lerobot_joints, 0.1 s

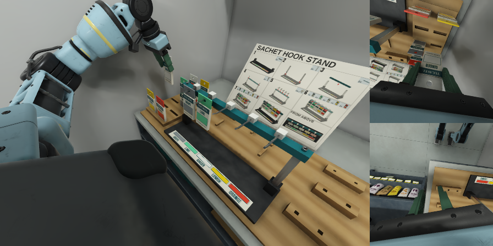R joints 120 38 -61 120 -73 115 -114, 393 -163 1069, 0 0 -100, -34 94 0, 32. L joints 114 83 -58 90 87 -96 6, 487 576 1080, 38 0 -92, 0 100 0, 54. Torso joints 387. Base. Head 51 41. Camera 174 65 1297, 47 58 -66, 78 -63 0
{"right_j1.pos": 119.7, "right_j2.pos": 37.9, "right_j3.pos": -60.8, "right_j4.pos": 120.2, "right_j5.pos": -73.0, "right_j6.pos": 115.0, "right_j7.pos": -113.7, "right_grip.pos": 29, "left_j1.pos": 114.4, "left_j2.pos": 83.0, "left_j3.pos": -58.1, "left_j4.pos": 90.3, "left_j5.pos": 86.7, "left_j6.pos": -95.6, "left_j7.pos": 6.2, "left_grip.pos": 49, "t1.pos": 387.1, "forward.pos": 0.0, "left.pos": 0.0, "turn_left.pos": 0.0, "pan.pos": 51.3, "tilt.pos": 41.5}

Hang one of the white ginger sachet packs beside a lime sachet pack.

{"right_j1.pos": 119.7, "right_j2.pos": 37.9, "right_j3.pos": -60.8, "right_j4.pos": 120.2, "right_j5.pos": -73.1, "right_j6.pos": 115.0, "right_j7.pos": -113.8, "right_grip.pos": 29, "left_j1.pos": 112.7, "left_j2.pos": 91.4, "left_j3.pos": -57.0, "left_j4.pos": 102.5, "left_j5.pos": 91.8, "left_j6.pos": -94.7, "left_j7.pos": 11.3, "left_grip.pos": 40, "t1.pos": 387.1, "forward.pos": 0.0, "left.pos": -0.2, "turn_left.pos": 0.0, "pan.pos": 51.2, "tilt.pos": 41.5}
